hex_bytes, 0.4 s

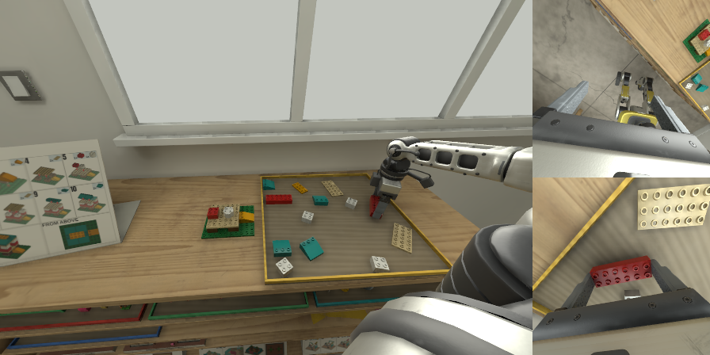R 377 423 444, 0 100 0, -43 0 -90, 95. L -347 62 41, 0 100 0, 84 0 54, 110. Base. Head -33 35. Camera 459, 0 57 82, 100 0 0

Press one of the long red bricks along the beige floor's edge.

54C96067A8057FA5A53B5800800800800800800000800800800800800
